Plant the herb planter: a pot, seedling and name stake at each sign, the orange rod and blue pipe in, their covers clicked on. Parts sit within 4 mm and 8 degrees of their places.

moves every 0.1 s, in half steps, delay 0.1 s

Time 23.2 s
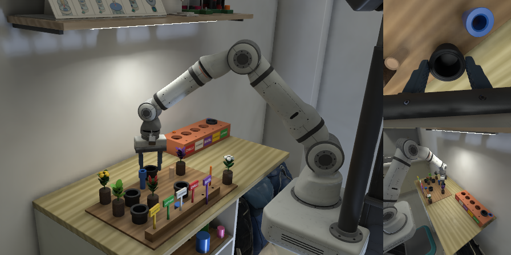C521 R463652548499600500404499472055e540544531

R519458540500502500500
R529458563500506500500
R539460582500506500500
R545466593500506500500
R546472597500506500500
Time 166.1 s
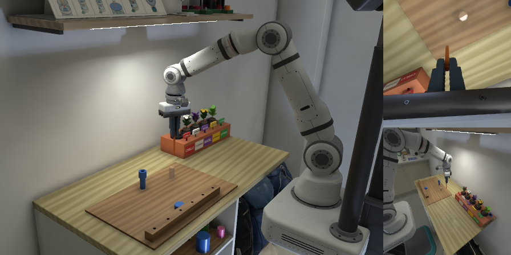C521 R480626571500600499415500447006e557533538

R459486557501490503500
R455484572500486500500
R458484591500484500500
R466484603500482500500
R487482611502482501500
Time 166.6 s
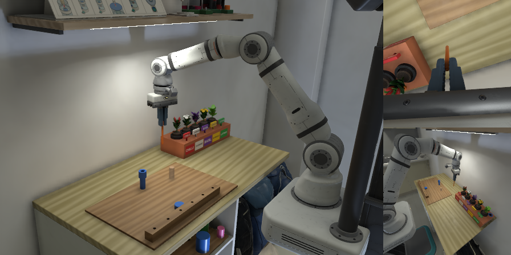C521 R469622589500600500422500437006e547543549

R505482614502482501500
R524484610502482501500
R539486605500482500500
R547490595500484500500
R545496582502486501500
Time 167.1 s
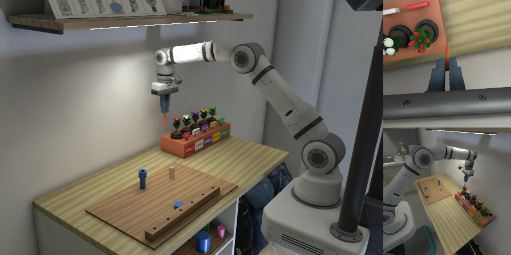C521 R473617618500600500434500425006e547552563

R538504558502490501500
R526508534
R513506516501498498500
hold
hold
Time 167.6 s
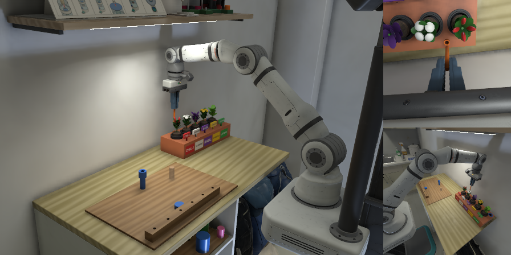C521 R480618629499600501438500421006e549553567

hold
hold
hold
R500514500499500502500
R499526502
R499530502
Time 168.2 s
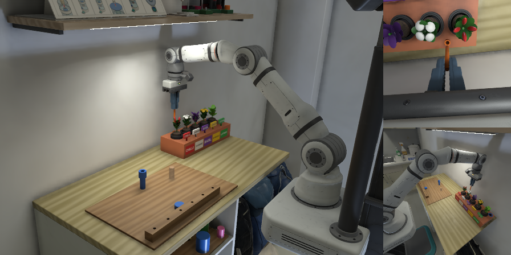C521 R480620629499600500439500421006e549554568

R500524500
R501518498
R501516498
R500522500
R500528500
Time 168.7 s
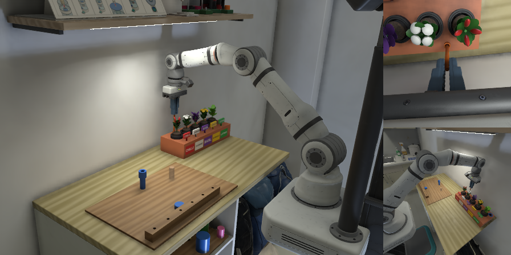C521 R480626629499600500439500421006e549554568

R500538500
R501548498
R501552498
R500550500
R500540500
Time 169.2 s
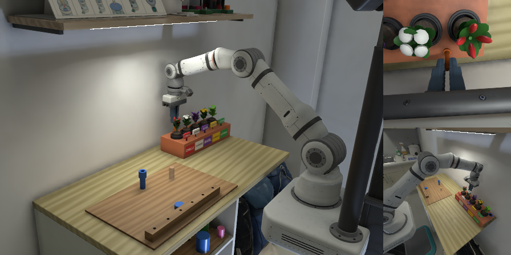C521 R480636629499600500439500421006e547556569

R502530501
R503514499
R500504500
hold
hold
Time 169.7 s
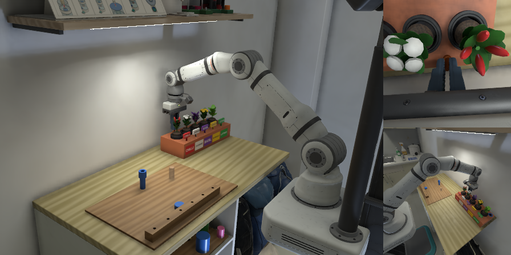C521 R480643629499600500439500421006e546558570

R500500500499500502511
hold
R500500500500500500500
hold
hold
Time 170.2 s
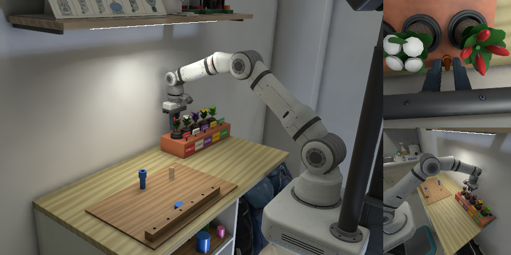C521 R480643629499600500439500421017e546558570

hold
R500478500
R497458497
R489442489
R480442479500500500525
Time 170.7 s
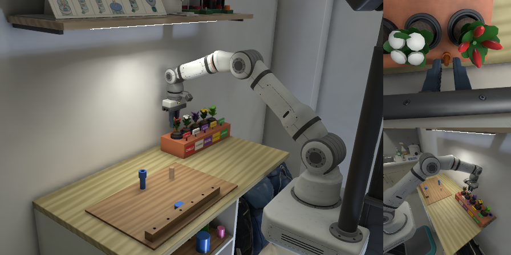C521 R479639629499600500439500421017e547557569

R467448468
R459456456
R451464438
R447474421501500503500
R450484408
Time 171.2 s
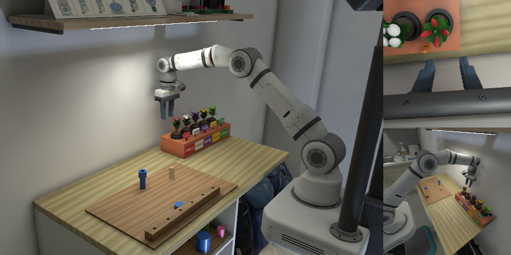C521 R469626617499600500439500421042e544554561

R457494400501500503500
R466502394
R477508393501500503500
R486510404
R491510417
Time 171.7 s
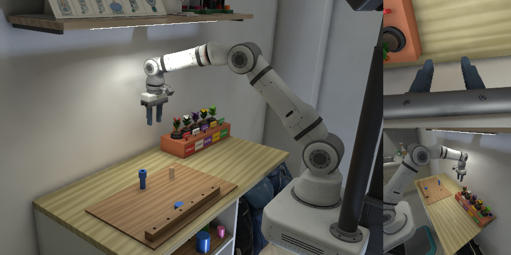C521 R460626591497600502438500421042e543547547

R496512428
R499512426
R501514415501500503500
R501516399
R502520391
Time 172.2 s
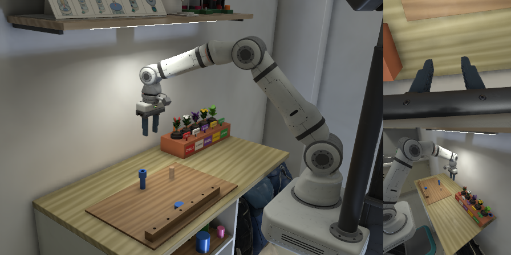C521 R459629570496600503438499421042e545541537

R502522391502500501500
R500524390
R497524392501500503500
R493526401
R492528415
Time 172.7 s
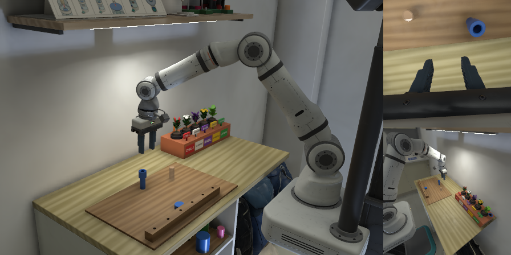C521 R459635541494600504438500421042e545538525

R493528441
R494524466
R497514486
hold
hold
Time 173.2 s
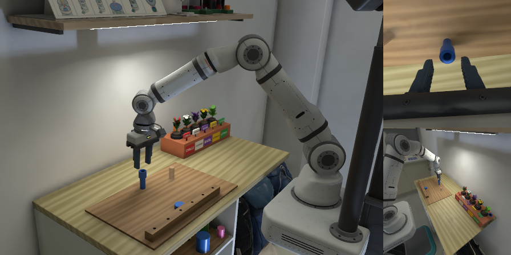C521 R458641530494600504438500421042e543540521

R500498500
hold
hold
R500516500501500503500
R499532502
R499538502
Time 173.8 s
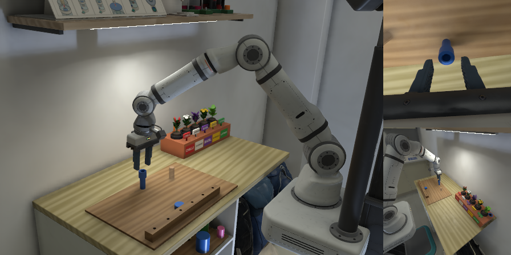C521 R458644530493600504438499421042e542541521

R499532502
R502518501
hold
hold
R501498498500500500480
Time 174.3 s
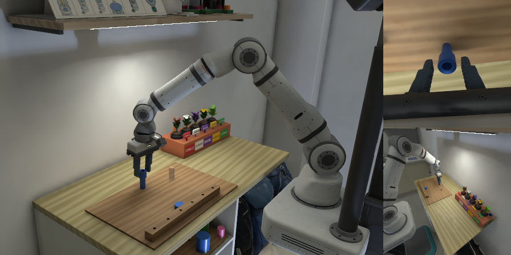C521 R458648530493600504438499421042e540542521

hold
R500500500
hold
hold
R500500500
R500500500500500500495
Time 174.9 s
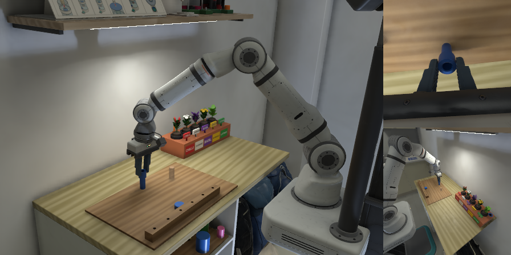C521 R457648530493600504438499421027e540542521

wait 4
R501478503
R502456505
R508436518500502500500
R515428534500504500500
R522424554500510500500
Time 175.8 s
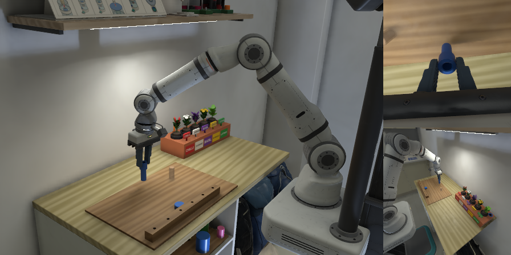C521 R459639533493600504438499422027e543539522

R531428570500514500500
R536436585500518500500
R539444592500520500500
R543452598501520498500
R544460601501520498500
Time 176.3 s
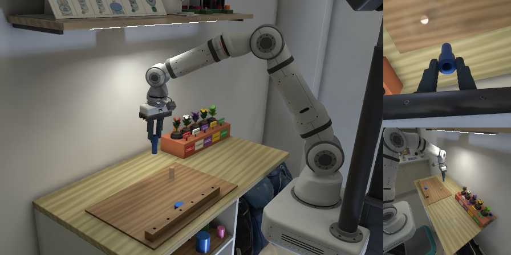C521 R467622553493600505427498432027e554532528

R544466603500520500500
R545468605502522501500
R545472605502522501500
R545476605501522498500
R545480605501522498500
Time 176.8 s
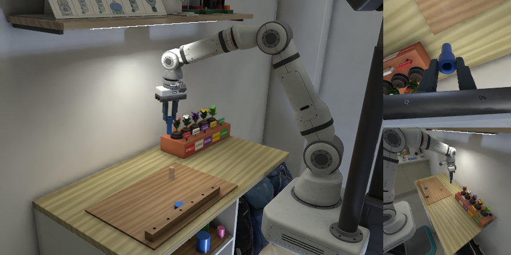C521 R480613583495600506414499448027e562530539

R546480608502522501500
R547480606502522501500
R547482606500522500500
R547486606500522500500
R546486608502522501500
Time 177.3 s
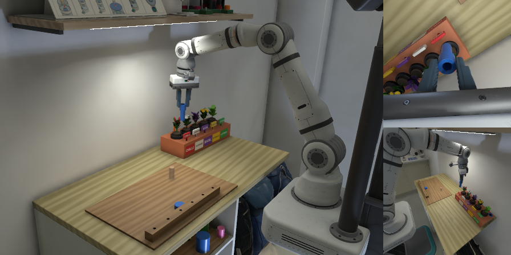C521 R492608611496600507406498466027e565532550

R547484606503522499500
R547486606501522498500
R546490608500522500500
R548490609502522501500
R547492606502522501500
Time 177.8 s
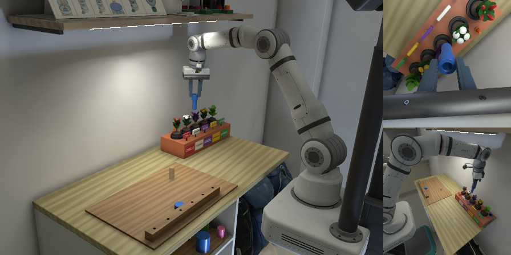C521 R504605639497600508401498486027e566540564

R547494606502522501500
R546500608500522500500
R546504608500522500500
R545512605502520501500
R543520598503520499500
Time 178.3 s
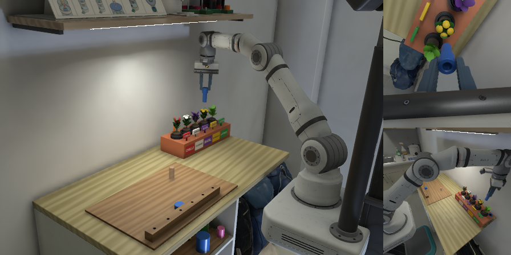C521 R516605667499600508400498505027e565556584

R534528578503516499500
R523536556500510500500
R514544531
R508556514
R503568503
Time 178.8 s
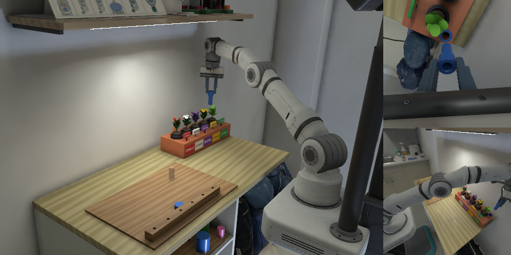C521 R522616680499600508401498513027e566571594

R501576498
R500566500
R500544500
R501518498
hold
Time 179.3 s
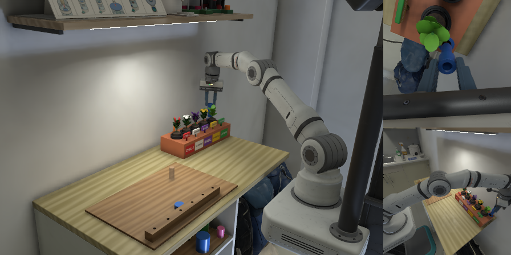C521 R522630680500600509401498513027e566569593

R500498500
hold
R500500500
hold
R500506500502502501500
R499514502
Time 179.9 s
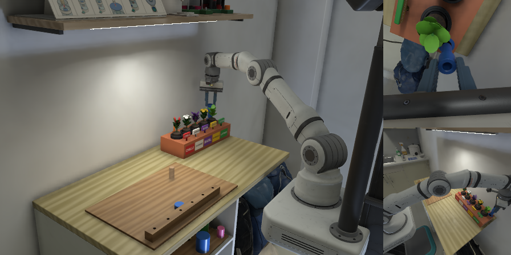C521 R522630680499600509401498514027e566569593

R499516502
R500512500
R500512500
R501510498
R500512500
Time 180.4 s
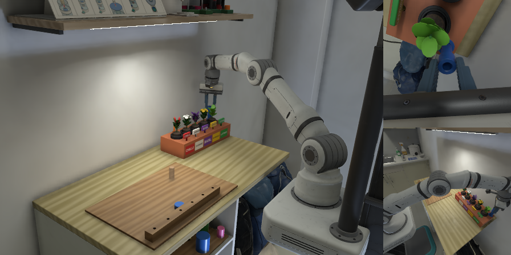C521 R522633680499600510401498514027e566569593

hold
hold
R500502500499500497500
R501496503497498497500
R502494501
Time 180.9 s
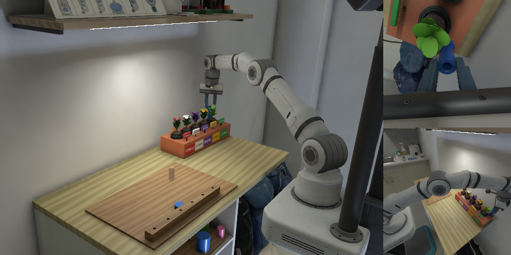C521 R522633680500600510401498514027e566569593

R502496501
R501502498
R500510500
R500512500
R500510500
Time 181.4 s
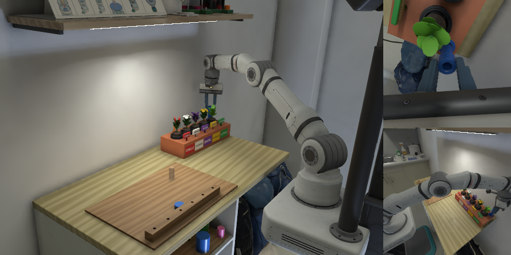C521 R522633681500600509401499513027e565570594

R500512500
hold
hold
R500502500499500502500
R499496497
R499494497
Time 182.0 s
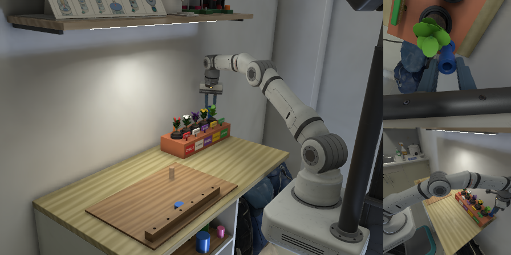C521 R522633680500600509401499514027e566570594

hold
R500502500
R500510500
R500512500
R500510500
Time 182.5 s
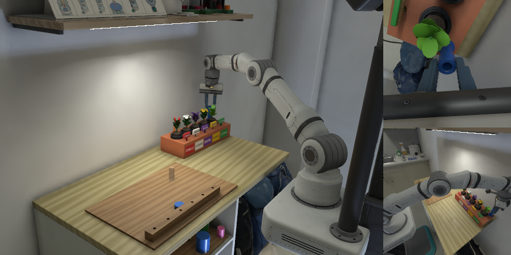C521 R522633680500600509401498514027e566569594

R500512500
hold
hold
R499502502
R499496502
R499494502
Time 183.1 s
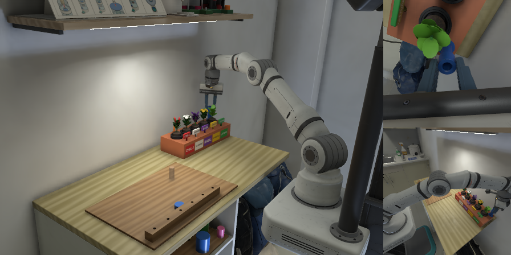C521 R522633680500600509401498514027e566570594

hold
R500502500
R500510500
R500512500
R500510500
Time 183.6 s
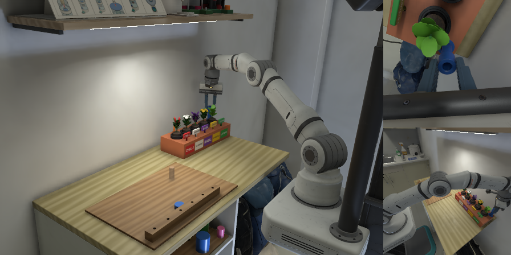C521 R522633680499600509401498514027e566570594

hold
hold
R503502499498502499500
R503494499
hold
hold
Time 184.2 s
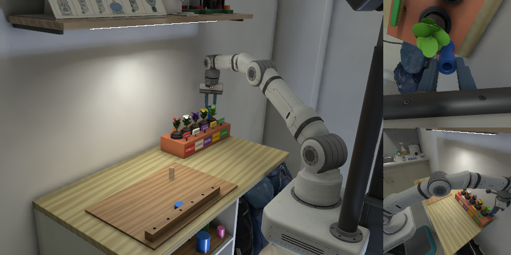C521 R522632680500600508401499514027e566570594

R503504499
R502510501
R500510500
R500508500
hold
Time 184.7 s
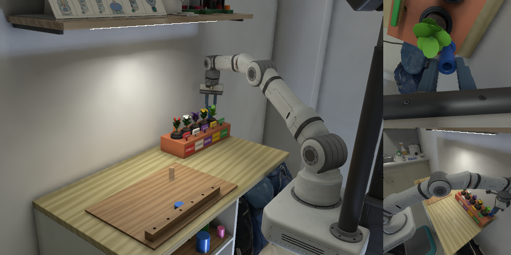C521 R522634680500600508401499514027e566570594

hold
hold
R500510500500498500500
R500524500
R500536500
R500538500
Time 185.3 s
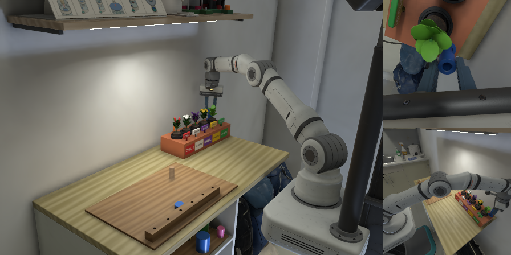C521 R522638680500600508401499514027e566571594

R500532500
R500524500502500501511
R501512498
hold
R500498500
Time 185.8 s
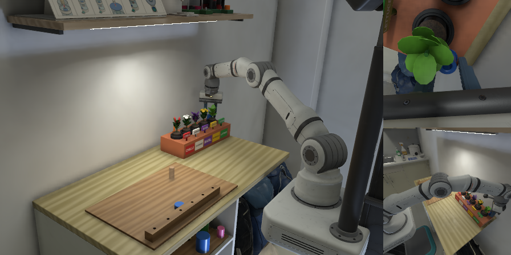C521 R522644680500600509401498514038e565571594

hold
hold
hold
R500478500
R500454500
R500426500
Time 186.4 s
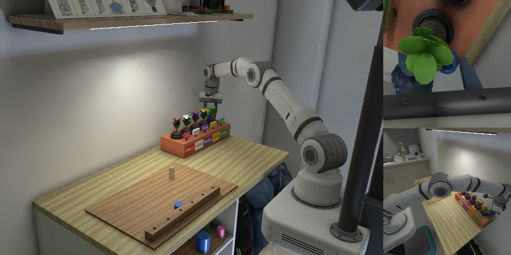C521 R522641681500600509401498514038e566570594

R501416498
R498424493
R494444483498498499500
R489460463498492499500
R481468443498488499497
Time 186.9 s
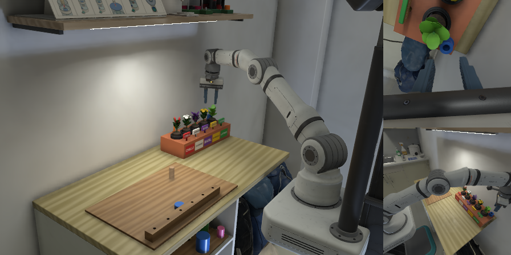C521 R521624678500600508401499512038e566565591

R474474417500482500500
R468482400498476499500
R466492388498474499500
R466498388497474501500
R466504388497474501500
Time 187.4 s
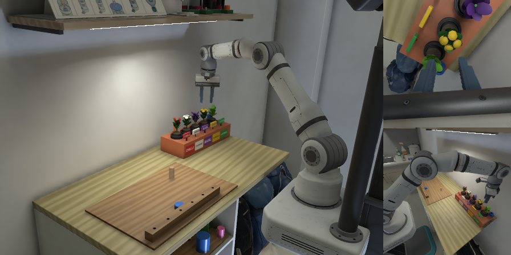C521 R514619654498600508400499493035e567545573

R466506388496474499500
R464510387496474499500
R466512388496474499500
R466514388498474499500
R466516388498474499500
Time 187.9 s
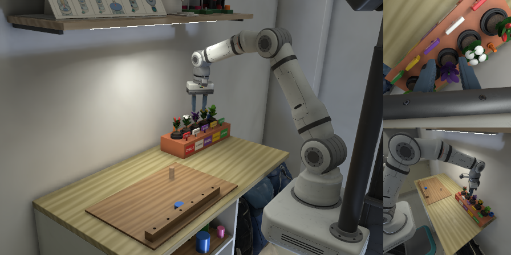C521 R505622625498600505405499470035e567535557

R466516388496474499500
R467516391496474499500
R467520391496474499500
R466522390498474499500
R466522390498474499500
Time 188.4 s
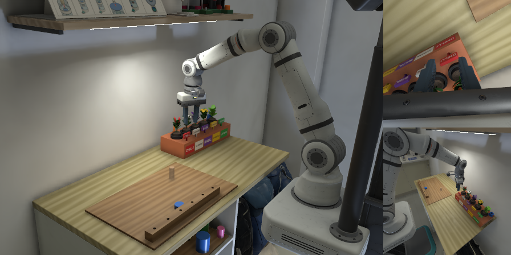C521 R497626599498600503413500451035e566531546

R467524391496474499500
R469528391496476499500
R469532393498476499500
R468536395498476499500
R469542398498476499500
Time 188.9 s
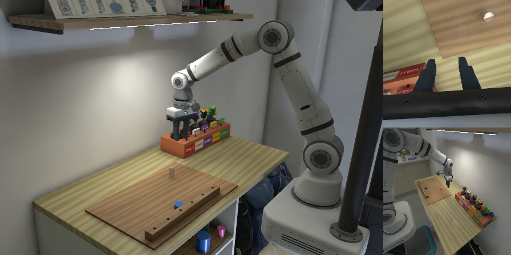C521 R488634568499600501428500430035e561530534

R473548414498480499500
R481548433498484499500
R488544459
R495536479
R498520493
